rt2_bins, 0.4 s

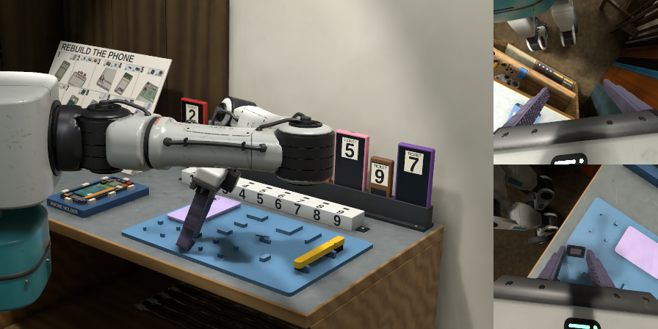R 277 -358 31, 8 35 -93, 97 -26 -1, 50. L 337 159 181, 0 0 -100, 0 100 0, 128. Camera -1168 -424 639, 95 -3 -31, -3 -100 1

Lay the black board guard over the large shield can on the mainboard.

0 128 130 123 128 128 128 155 128 128 128 128 128 128 0
